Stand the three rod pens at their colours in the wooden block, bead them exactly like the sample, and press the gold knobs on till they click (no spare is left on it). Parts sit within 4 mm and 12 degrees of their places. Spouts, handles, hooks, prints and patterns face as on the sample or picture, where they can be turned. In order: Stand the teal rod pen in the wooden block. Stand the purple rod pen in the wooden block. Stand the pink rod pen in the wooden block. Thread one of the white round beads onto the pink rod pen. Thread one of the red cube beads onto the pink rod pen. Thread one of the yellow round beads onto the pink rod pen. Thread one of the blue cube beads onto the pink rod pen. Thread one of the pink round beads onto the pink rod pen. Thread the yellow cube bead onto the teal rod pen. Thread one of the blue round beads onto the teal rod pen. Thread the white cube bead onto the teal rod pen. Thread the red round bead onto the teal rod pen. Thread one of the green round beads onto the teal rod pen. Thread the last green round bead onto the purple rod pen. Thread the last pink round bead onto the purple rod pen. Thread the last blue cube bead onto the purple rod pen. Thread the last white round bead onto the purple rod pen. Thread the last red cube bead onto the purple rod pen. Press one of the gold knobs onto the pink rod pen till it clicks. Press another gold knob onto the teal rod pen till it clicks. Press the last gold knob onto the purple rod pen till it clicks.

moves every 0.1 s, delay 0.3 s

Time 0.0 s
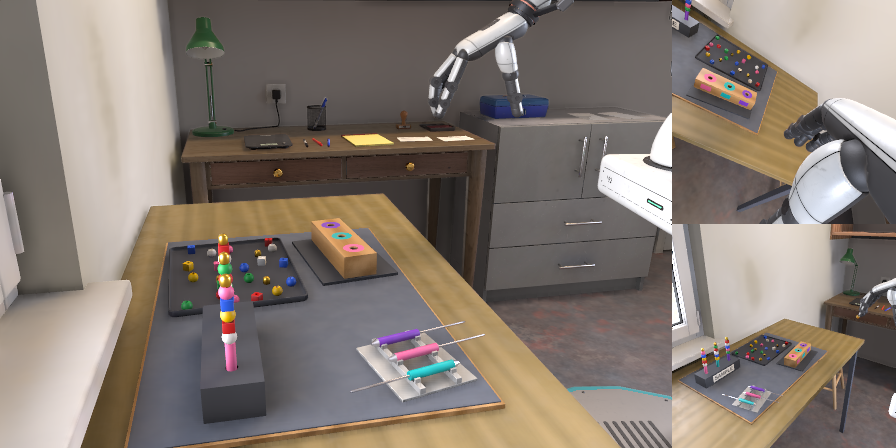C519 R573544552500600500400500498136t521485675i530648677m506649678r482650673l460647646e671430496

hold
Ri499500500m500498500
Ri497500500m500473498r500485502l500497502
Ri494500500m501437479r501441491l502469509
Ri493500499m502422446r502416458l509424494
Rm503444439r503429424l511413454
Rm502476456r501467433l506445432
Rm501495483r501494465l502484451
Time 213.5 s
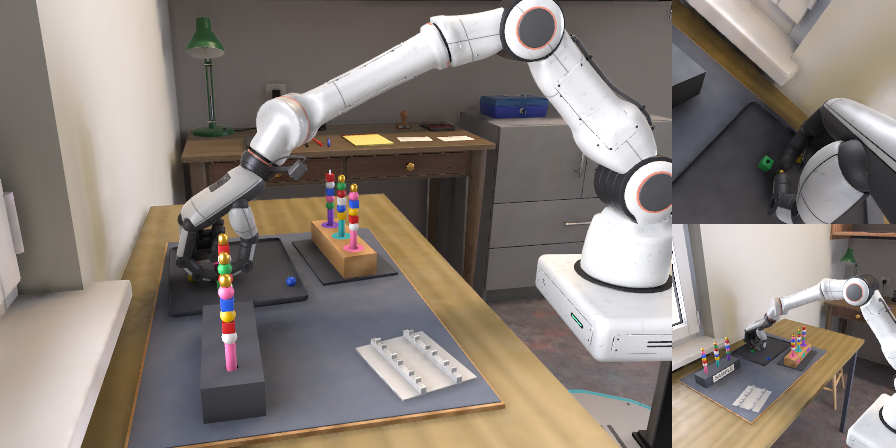C519 R449604475500600500405500468000t525552655i526580657m509561605r486557594l469556584e575503498

R501485500t500503499m500500495r500500496l501501496
R504477504i500498499m500500496r500500496
R510475510m500501496r500501496l500501497
R518474518
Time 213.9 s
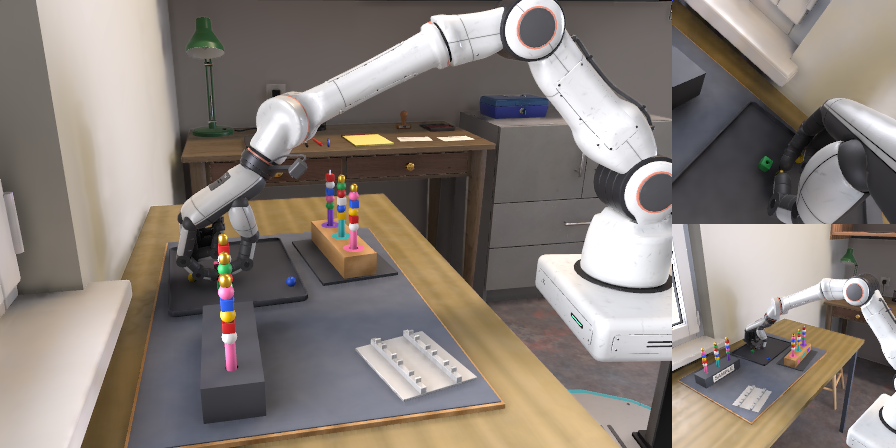C519 R450603474500600500405500468000t524552654i526579657m509562600r486557590l470556580e576503498

R526474525500499500500r499502498
R531473529500498500500i500497498
R532474530m500500499r499501498l500500499
R533473531500498499500t501504498i501496498m500501498r500501497l500500498
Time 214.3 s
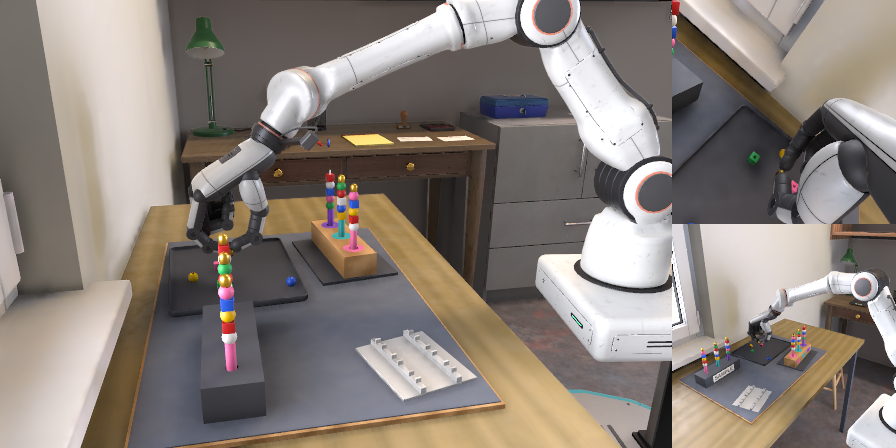C519 R455592480500600500405500468000t524552655i526579657m509562595r486558585l470558577e582498499

R533473531m500501496r500501497l500501497
R533473532t501505497i501495497r500501497
R533474532501498498500t500506497m500500497r500501497l500501498
R532474531i501494497r500502498
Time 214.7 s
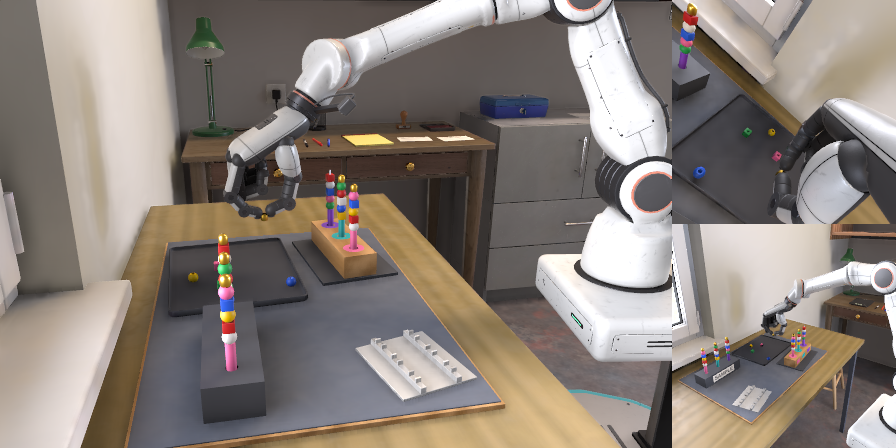C519 R469581493498600500406498465000t525552655i526579657m509563593r486559583l469558575e596489504

R532473531
R531476530500498498500m500501499
R529482527
R523490522
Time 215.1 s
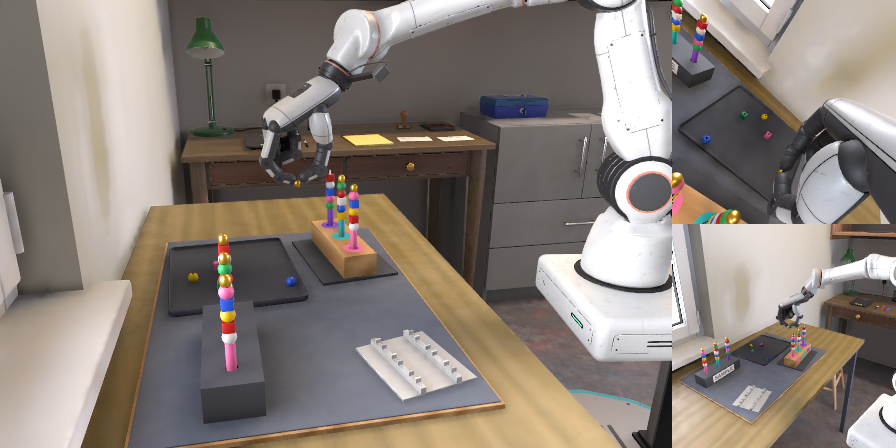C519 R483569506499600500407499464000t525552654i526579657m509563590r486561580l469559573e610484506

R517495516
R510499510
R504499504501499499500
Rt500505498i501495497r500500499l501500499
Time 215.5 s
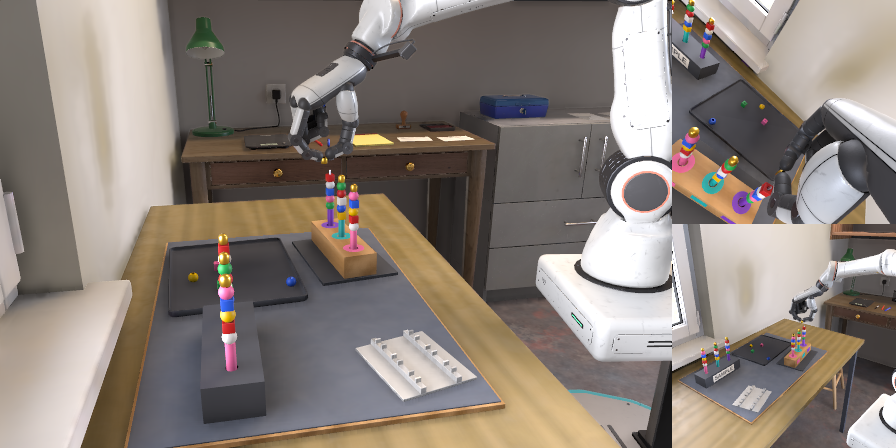C519 R494563517499600500408499462000t525552654i526579657m509564589r486561580l469559573e620482506

Rt500503499i501496498l501500500
Ri501497499m500499502r500499502l501499501
Rm500499504r500499503l501499503
Rm500499504r500499503l501499503
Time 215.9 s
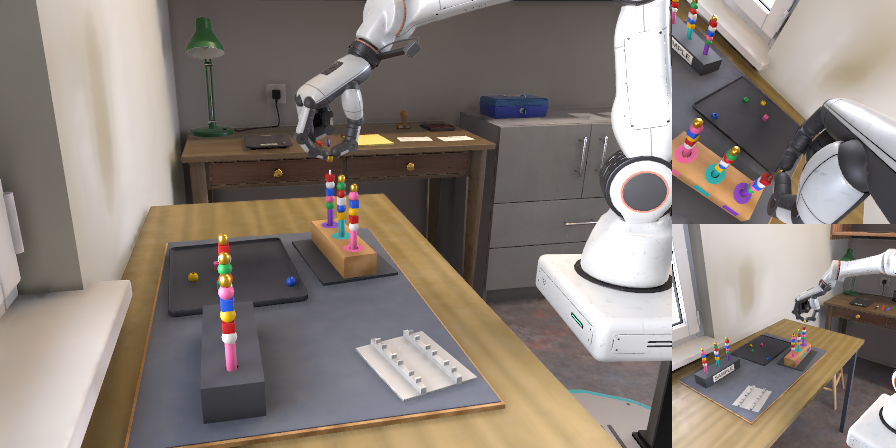C519 R495563519500600500408500461000t525552655i526579657m509564589r486561580l469559572e621481506

R501500499i500497498m500499503r500499502
hold
hold
hold
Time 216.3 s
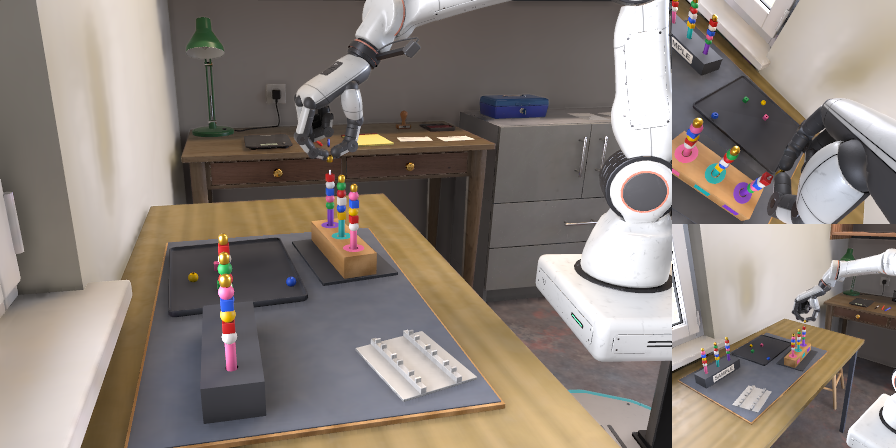C519 R495563519500600500408500461000t525552655i527579657m509563593r486560583l469558575e621481506

R501500500
R501502499
R501504498
R501504497m500500499r499500499
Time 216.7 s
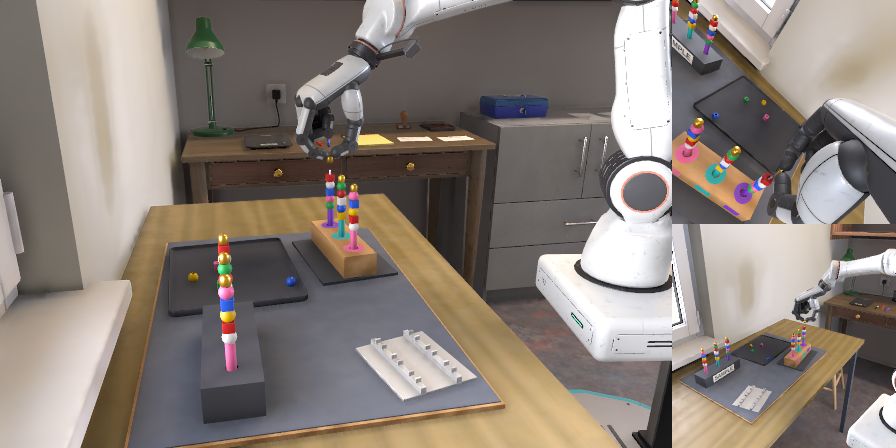C519 R495563519500600500408500461000t525552655i526579657m509562594r486559583l469558576e621481506

R501505498i501496498
R501505499l500500499
R501504500
R500503500
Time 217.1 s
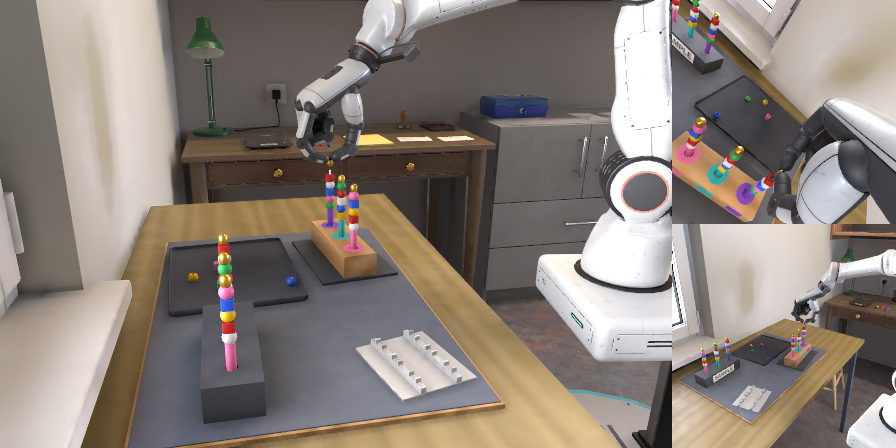C519 R496565518500600500408500461000t525552655i526579657m509562593r486559583l469558576e621481506

R500503500
R501503500
R501503501
R501503501
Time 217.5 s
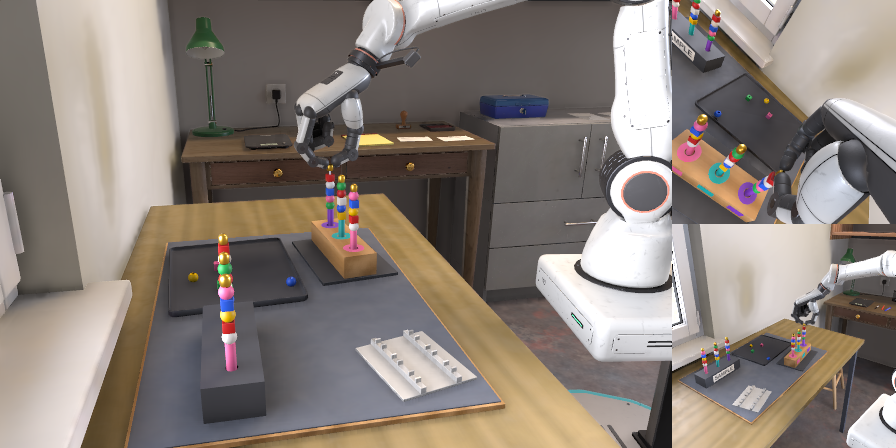C519 R495567518500600501408500461000t525552655i526579657m509562593r485559582l469558575e621481506

R501503500
R501503500
R501504500t500504498m500501499r500501499l501501500
Rt500505498i500495498m500501498r500501498l501501499
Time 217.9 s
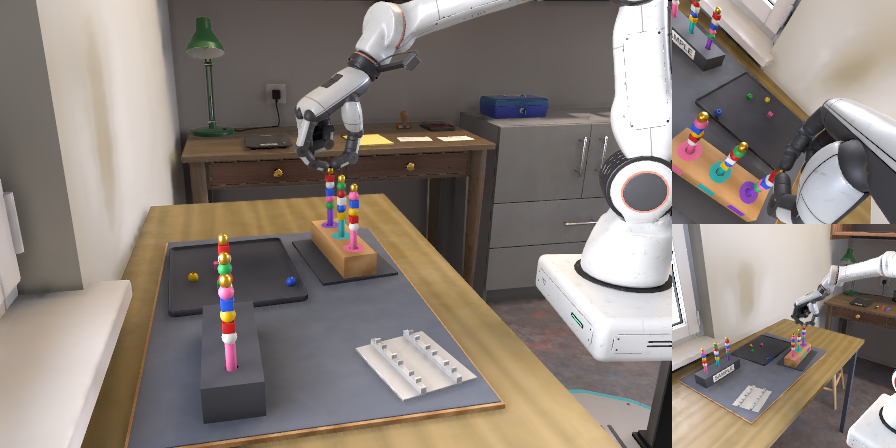C519 R496568518500600500408500461000t525552655i526579657m509562593r485559582l469558575e620482506

Rt500506498m500501497r500502498l500501498
Rt500507497i501494497r500501498
Rt500508497i501493497
R501502500t500504499i500497499
R501501500t500499500i500499500m500500501r500500501l501500501
R501500500i500501500
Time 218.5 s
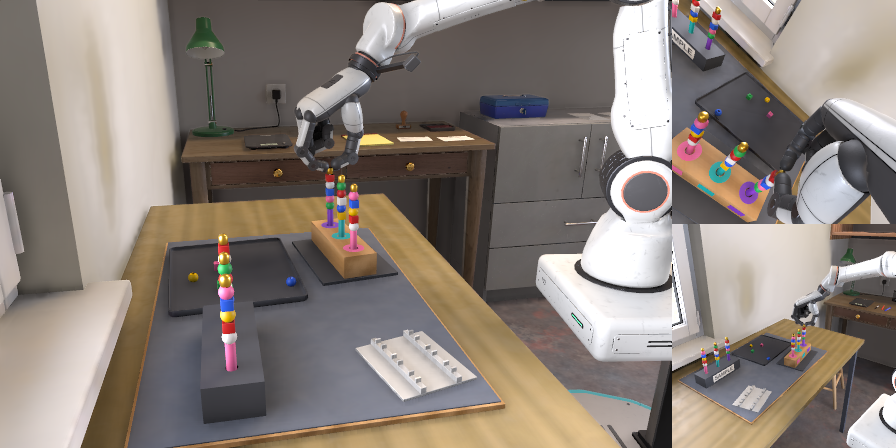C519 R495568518500600500408500461000t525552654i526579656m509564590r486561580l468559573e620482506

R501499500t500498500i500502500
R501498501t500497500i499503500
R500497501t500495500i499506500m500500503r500499502l500499502
R500495500t500490501i499511500m500501505
R501492500t499486500i498515500m500498509r500496506l501497505
R503483500t499487501i498515500m500500508r500497506l501499504
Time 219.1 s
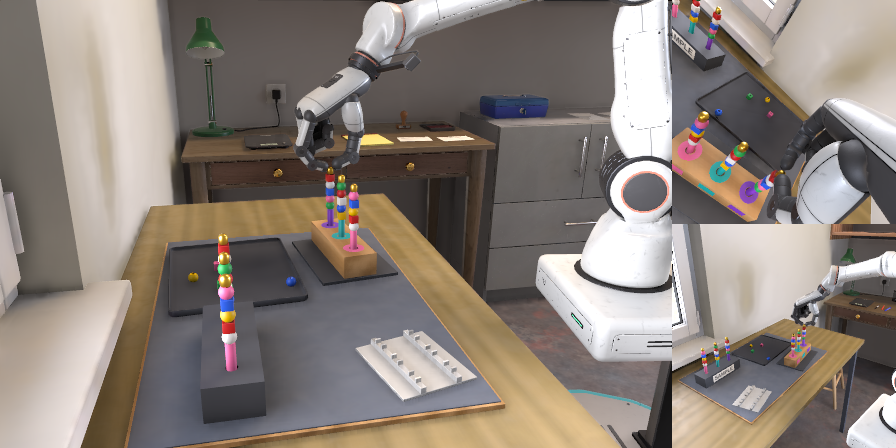C519 R496568518500600500408500461001t524549655i526581656m509564591r486561581l469559574e621482506

R506472501t499491501m500499507r500497506
R508467503t500496500m500499505r500500503l501500502
R510469504t500499499m500499504r500500503l500500502
R510475503r500500503l500500502
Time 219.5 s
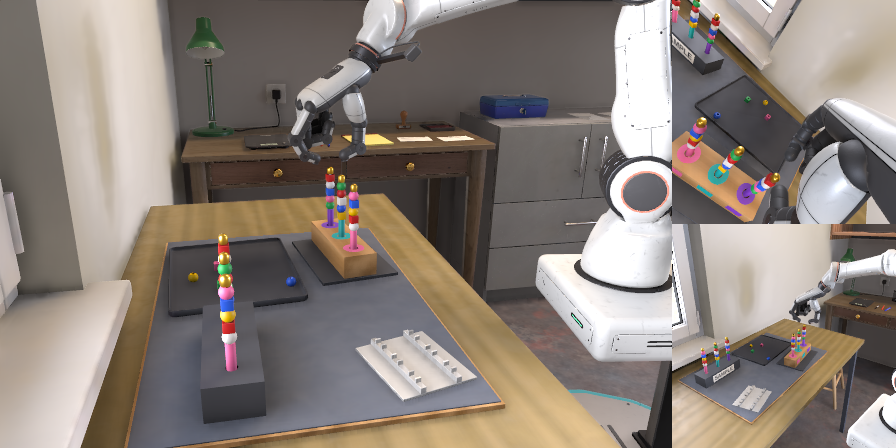C519 R496563518500600500408500461024t524535655i524598656m509563600r486557588l469556579e622481506

R507482502r500500503l500500502
R504490502l501500502
Rr500501502l501500502
hold
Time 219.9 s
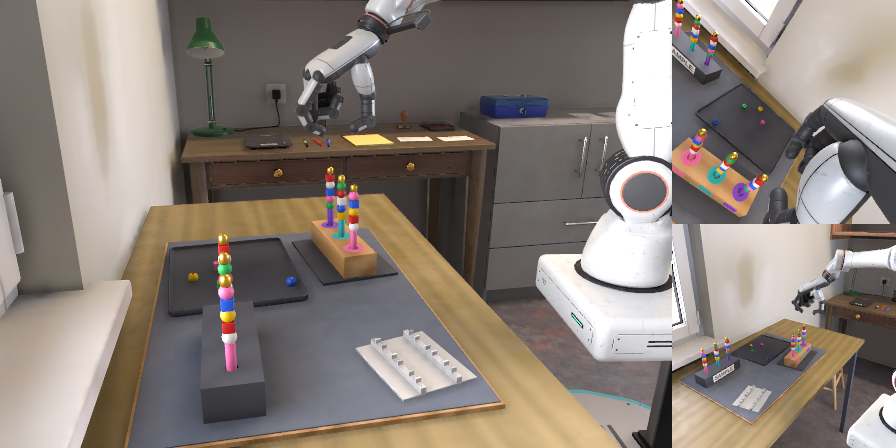C519 R500550519499600501408500461027t523533655i523601656m509562605r486556592l469557581e626481504

Rl500499502
hold
R501499500
Rl501500500
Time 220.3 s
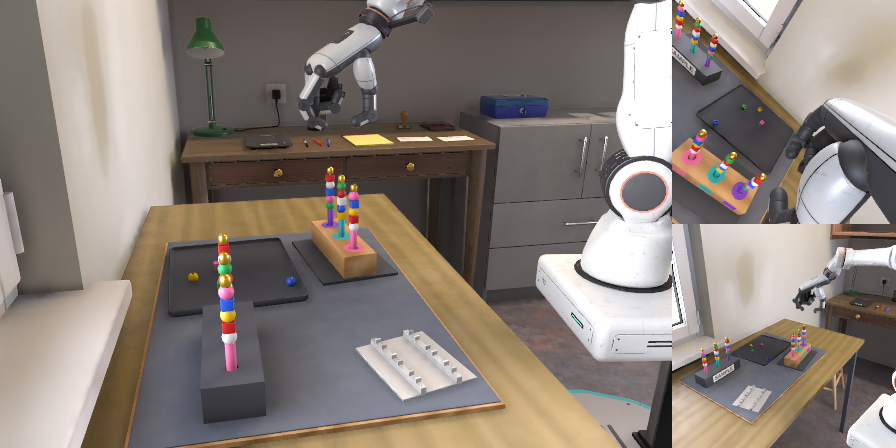C519 R500549519500600500408500461027t523533654i523601656m509562605r486557594l470556583e627481504

hold
hold
hold
hold
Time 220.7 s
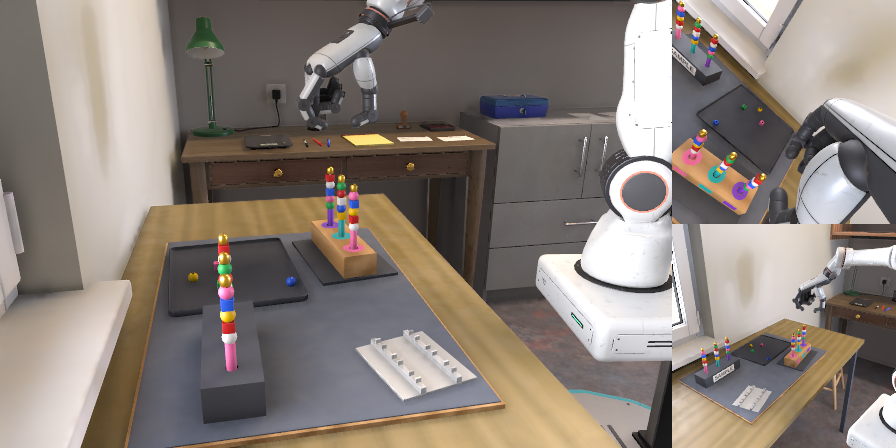C519 R500549519500600500408500461027t523533654i523601656m509562605r486557594l470556585e627481504

hold
hold
hold
hold
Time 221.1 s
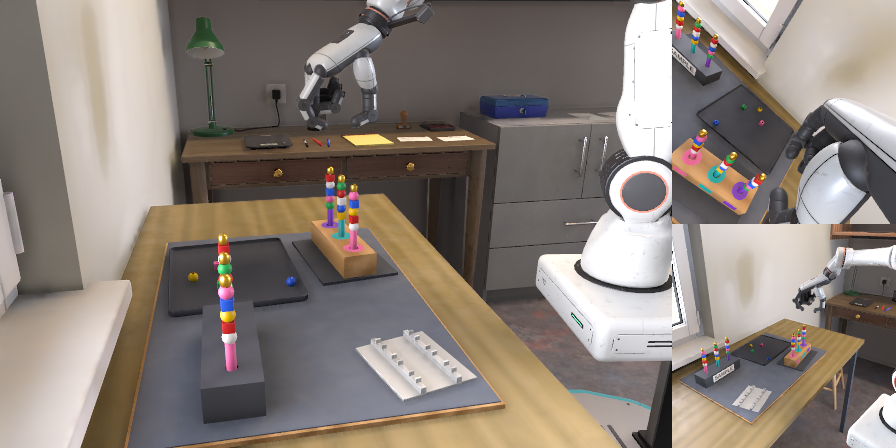C519 R500549519500600500408500461027t523533654i523601656m509562605r486557594l470556584e627481504

done
